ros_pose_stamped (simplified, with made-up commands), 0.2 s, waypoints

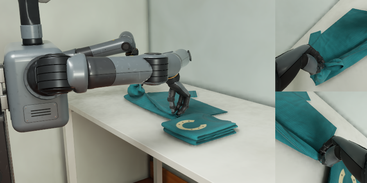R 597 125 44, -27 -4 -96, 95 14 -28, 0, tips 14 43 121, 24 56 124, 6 59 124, -13 52 121. L 563 449 103, -22 -3 -97, -96 -15 23, 0, tips 16 -45 121, 24 -56 124, 6 -55 124, -13 -51 121. Base. Camera -17 -1198 507, 32 92 -25, 94 -33 -3
right_pose: {position: {x: 0.5971, y: 0.1253, z: 0.0442}, orientation: {x: -0.649, y: -0.748, z: 0.104, w: 0.092}}
right_gripper: {position: 0.0000}
right_thumb: {thumb_x: 0.0144, thumb_y: 0.0430, thumb_z: 0.1212}
right_index: {index_x: 0.0243, index_y: 0.0561, index_z: 0.1240}
right_middle: {middle_x: 0.0056, middle_y: 0.0591, middle_z: 0.1244}
right_ring: {ring_x: -0.0131, ring_y: 0.0525, ring_z: 0.1209}
left_pose: {position: {x: 0.5628, y: 0.4490, z: 0.1025}, orientation: {x: 0.755, y: -0.646, z: -0.075, w: 0.086}}
left_gripper: {position: 0.0000}
left_thumb: {thumb_x: 0.0161, thumb_y: -0.0452, thumb_z: 0.1206}
left_index: {index_x: 0.0243, index_y: -0.0556, index_z: 0.1240}
left_middle: {middle_x: 0.0056, middle_y: -0.0554, middle_z: 0.1238}
left_ring: {ring_x: -0.0129, ring_y: -0.0508, ring_z: 0.1211}
base: {forward: 0.0000, left: 0.0000, turn_left: 0.000}

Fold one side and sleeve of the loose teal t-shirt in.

right_pose: {position: {x: 0.6075, y: 0.1274, z: 0.0413}, orientation: {x: -0.646, y: -0.745, z: 0.127, w: 0.110}}
right_thumb: {thumb_x: 0.0223, thumb_y: 0.0734, thumb_z: 0.1043}
right_index: {index_x: 0.0224, index_y: 0.0369, index_z: 0.1147}
right_middle: {middle_x: 0.0056, middle_y: 0.0473, middle_z: 0.1191}
right_ring: {ring_x: -0.0131, ring_y: 0.0524, ring_z: 0.1209}
left_pose: {position: {x: 0.5956, y: 0.4532, z: 0.0894}, orientation: {x: 0.753, y: -0.644, z: -0.092, w: 0.104}}
left_thumb: {thumb_x: 0.0223, thumb_y: -0.0740, thumb_z: 0.1036}
left_index: {index_x: 0.0223, index_y: -0.0356, index_z: 0.1146}
left_middle: {middle_x: 0.0056, middle_y: -0.0445, middle_z: 0.1187}
left_ring: {ring_x: -0.0130, ring_y: -0.0507, ring_z: 0.1211}
